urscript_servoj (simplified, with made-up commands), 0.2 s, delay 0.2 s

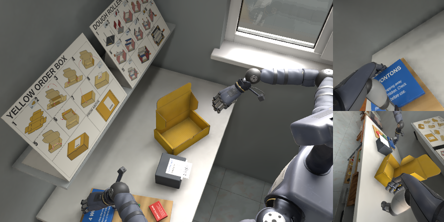R joints 64 78 -72 107 107 -45 -57, 507 -305 99, 27 1 -96, 34 94 11, 32, tips 15 23 124, 21 70 125, 4 70 126, -13 71 122, -27 73 109. L joints 78 52 -93 76 51 -57 66, 666 396 29, 0 0 -100, -89 -45 0, 96, tips 16 15 121, 21 -111 122, 4 -109 124, -12 -109 120, -27 -102 104. Torso joints 694. Base. Camera 117 689 1286, 38 -53 -76, -81 -59 0
right: servoj([1.1164, 1.3532, -1.2538, 1.8715, 1.8728, -0.7822, -0.9878])
right: rq_move(169)
right: set_thumb([0.015, 0.023, 0.124])
right: set_index([0.021, 0.070, 0.125])
right: set_middle([0.004, 0.070, 0.126])
right: set_ring([-0.013, 0.071, 0.122])
right: set_little([-0.027, 0.073, 0.109])
left: servoj([1.3621, 0.9032, -1.6180, 1.3251, 0.8986, -0.9887, 1.1517])
left: rq_move(0)
left: set_thumb([0.016, 0.015, 0.121])
left: set_index([0.021, -0.111, 0.122])
left: set_middle([0.004, -0.109, 0.124])
left: set_ring([-0.012, -0.109, 0.120])
left: set_little([-0.027, -0.102, 0.104])
set_torso([0.694])
set_base([0.000, 0.000, 0.0000])

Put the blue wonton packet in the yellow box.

right: set_thumb([0.015, 0.024, 0.124])
right: set_index([0.021, 0.071, 0.126])
right: set_middle([0.004, 0.070, 0.125])
left: servoj([1.3996, 0.9221, -1.5946, 1.3579, 0.9193, -1.0405, 1.1249])
left: rq_move(2)
left: set_thumb([0.014, 0.009, 0.122])
left: set_index([0.021, -0.101, 0.125])
left: set_middle([0.004, -0.104, 0.125])
left: set_ring([-0.012, -0.106, 0.121])
left: set_little([-0.028, -0.102, 0.104])
set_base([0.000, 0.000, -0.0002])
